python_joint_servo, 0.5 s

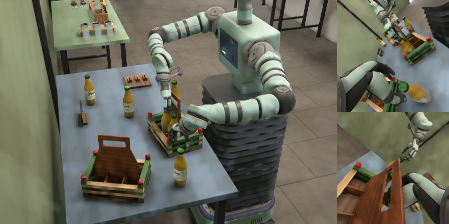R joints 81 24 -70 94 88 -61 27, 424 134 173, 0 4 -100, 25 97 4, 17, tips 13 24 104, 18 55 105, 3 53 105. L joints 39 86 -35 86 147 -82 -43, 459 415 196, 0 0 -100, -37 93 0, 54, tips 12 -6 104, 18 -73 105, 3 -73 105. Torso joints 277. Base. Camera 802 1418 1019, -24 -81 -54, -96 29 -1
right.servo_j([1.410, 0.418, -1.229, 1.640, 1.540, -1.067, 0.479])
right.gripper.move(0.017)
right.move_thumb(0.013, 0.024, 0.104)
right.move_index(0.018, 0.055, 0.105)
right.move_middle(0.003, 0.053, 0.105)
left.servo_j([0.674, 1.503, -0.606, 1.508, 2.557, -1.429, -0.748])
left.gripper.move(0.054)
left.move_thumb(0.012, -0.006, 0.104)
left.move_index(0.018, -0.073, 0.105)
left.move_middle(0.003, -0.073, 0.105)
torso.move(0.277)
base.move(0.000, 0.000, 0.000)

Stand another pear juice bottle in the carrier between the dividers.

right.servo_j([1.394, 0.412, -1.237, 1.634, 1.521, -1.055, 0.471])
right.gripper.move(0.002)
right.move_thumb(0.014, 0.037, 0.100)
right.move_index(0.017, 0.045, 0.102)
right.move_middle(0.004, 0.050, 0.104)
